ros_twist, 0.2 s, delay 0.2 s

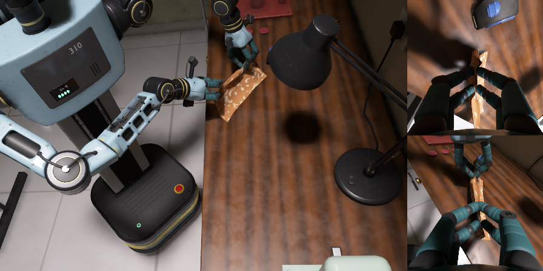R 279 320 95, 5 80 -60, 97 11 23, 0, tips 19 1 130, 19 10 132, -19 18 129, -19 3 128. L 264 479 72, 27 6 -96, 95 14 28, 0, tips 18 9 129, 19 -7 128, -19 -7 129, -19 7 128. Camera 846 -116 854, -49 31 -81, 68 72 -14

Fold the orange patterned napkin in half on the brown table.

right_twist: {linear: {x: -0.015, y: -0.009, z: 0.069}, angular: {x: -0.01, y: 0.33, z: -0.15}}
right_gripper: {position: 0.000}
right_thumb: {thumb_x: 0.000, thumb_y: 0.000, thumb_z: 0.000}
right_index: {index_x: 0.000, index_y: 0.000, index_z: 0.000}
right_middle: {middle_x: 0.000, middle_y: 0.000, middle_z: 0.000}
right_ring: {ring_x: 0.000, ring_y: 0.000, ring_z: 0.000}
left_twist: {linear: {x: 0.008, y: -0.009, z: 0.060}, angular: {x: 0.05, y: 0.42, z: -0.28}}
left_gripper: {position: 0.000}
left_thumb: {thumb_x: 0.000, thumb_y: 0.000, thumb_z: 0.000}
left_index: {index_x: 0.000, index_y: 0.000, index_z: 0.000}
left_middle: {middle_x: 0.000, middle_y: 0.000, middle_z: 0.000}
left_ring: {ring_x: 0.000, ring_y: 0.000, ring_z: 0.000}
